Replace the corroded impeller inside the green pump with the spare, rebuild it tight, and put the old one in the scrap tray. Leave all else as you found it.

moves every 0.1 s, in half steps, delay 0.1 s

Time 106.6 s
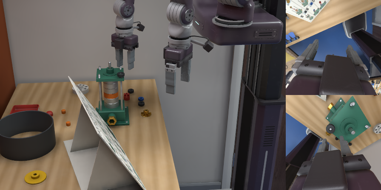C526 R481660632500600500419500559041e505538646 L527641549500600500550500587094e536515556

R486490473498514499500
R494494488498506499500
R497496495
hold
R502498501499500502500
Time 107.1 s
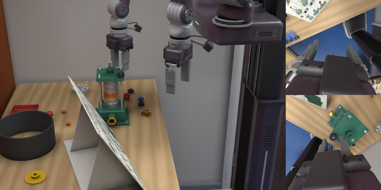C526 R478659628500600500423500564041e505538644 L528641549500600500550500587094e536515556

hold
hold
hold
R502518501
R502534501
R502536501
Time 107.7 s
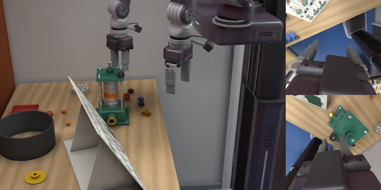C526 R479662628500600500423500564041e504542644 L528641549500600500550500587094e536515556

R500528503
R500518503
hold
hold
R503498503500500500460
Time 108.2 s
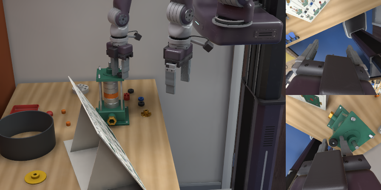C526 R478667628500600500423500564041e503545643 L527641549500600500550500587094e536515556

R503498503500500500460
R502498501500500500470
hold
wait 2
R502498501500460500500
R502498501500420500500
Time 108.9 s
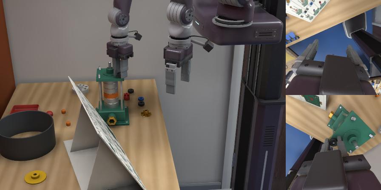C526 R478667628500600500421500562027e503545643 L528641549500600500550500587094e536515556

R502498501500402500500
R500498503500400500500
R500498503500402500500
R500498503499400502500
R499498502499402502500
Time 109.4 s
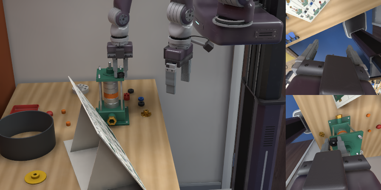C526 R479667628500600500403500478027e503545643 L528641549500600500550500587094e536515556

R499498502499400502500
R499498502499400502500
R499498502499402502500
R497498500499400502500
R497498500499400502500
